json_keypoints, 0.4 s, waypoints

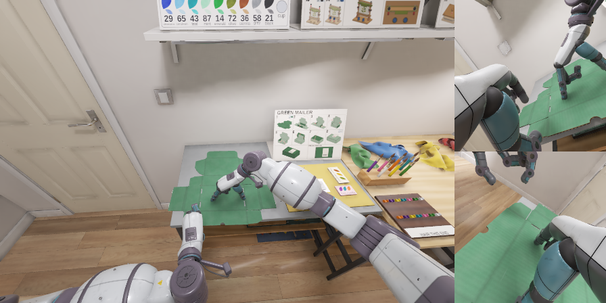R 587 -41 816, -4 1 -100, 0 100 1, 91, tips 23 -19 150, 22 131 152, 8 54 93. L 446 91 884, 52 9 -85, -84 -13 -53, 39, tips 22 -17 145, 22 -99 146, 8 -54 93. Base. Camera 148 -7 1523, 74 -6 -67, -8 -100 0
{"right": {"points": [592.3, -42.5, 936.0, 587.1, -96.8, 815.5, 587.3, 14.6, 816.8], "thumb": [22.8, -19.0, 150.0], "index": [22.0, 131.5, 152.1], "middle": [8.5, 54.2, 93.1]}, "left": {"points": [383.3, 80.8, 985.5, 421.1, 87.3, 868.0, 470.5, 95.0, 899.1], "thumb": [22.3, -17.2, 144.9], "index": [22.0, -99.0, 146.4], "middle": [8.4, -54.0, 93.2]}, "base": [0.0, 0.0, 0.000]}

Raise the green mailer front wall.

{"right": {"points": [579.1, -39.4, 933.4, 572.1, -77.6, 812.3, 573.2, 6.4, 814.9], "thumb": [28.7, 1.3, 155.6], "index": [22.9, 125.9, 154.0], "middle": [8.6, 54.1, 93.5]}, "left": {"points": [383.8, 81.1, 985.3, 421.4, 87.3, 867.7, 471.1, 95.4, 899.0], "thumb": [22.2, -17.1, 144.8], "index": [22.4, -99.1, 146.8], "middle": [8.5, -54.0, 93.4]}, "base": [0.1, 0.1, 0.000]}
